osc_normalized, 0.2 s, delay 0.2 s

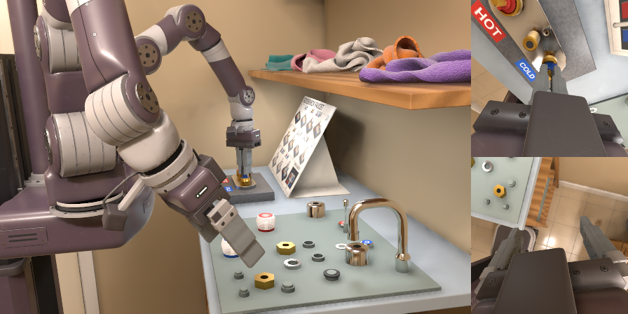R 276 -393 187, 50 23 -83, 43 -90 1, 94. L 400 399 86, -1 0 -100, 77 -64 -1, 8. Base. Camera 230 -970 423, 10 97 -21, 99 -12 -6

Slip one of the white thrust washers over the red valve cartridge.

[0.000, 0.000, 0.000, 0.000, 0.000, 0.000, -1.00, 0.000, -0.002, 0.045, 0.000, 0.000, 0.000, 0.59, 0.000, 0.000, 0.000]
